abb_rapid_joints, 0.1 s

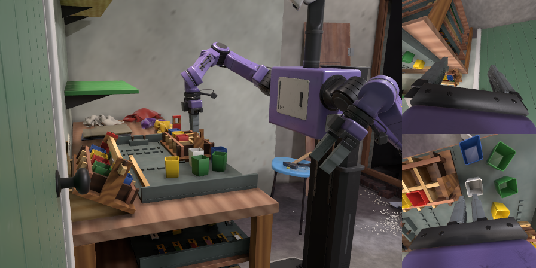R joints 129 43 50 109 -38 -91 80, 460 -194 171, -8 -4 -100, 1 100 -4, 18. L joints 145 138 67 134 -52 -120 21, 340 446 210, 52 -24 -82, 42 91 0, 94. Torso joints 730. Base. Camera 920 1124 470, -34 -91 -23, -94 35 1
T_ROB_R: MoveAbsJ [128.6,43.0,50.3,109.2,-37.6,-90.7,79.7], vmax, fine, tool0;
T_ROB_R: g_MoveTo 17.6;
T_ROB_L: MoveAbsJ [145.2,137.8,67.1,134.4,-52.1,-119.8,20.5], vmax, fine, tool0;
T_ROB_L: g_MoveTo 94.0;
Set_torso [729.8];
Set_base [0.0,0.0,0.0];

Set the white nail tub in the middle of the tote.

T_ROB_R: MoveAbsJ [119.7,35.3,51.1,103.7,-37.7,-86.0,78.7], vmax, fine, tool0;
T_ROB_L: MoveAbsJ [145.2,137.8,67.2,134.4,-52.1,-119.8,20.5], vmax, fine, tool0;
Set_base [0.1,0.1,0.0];
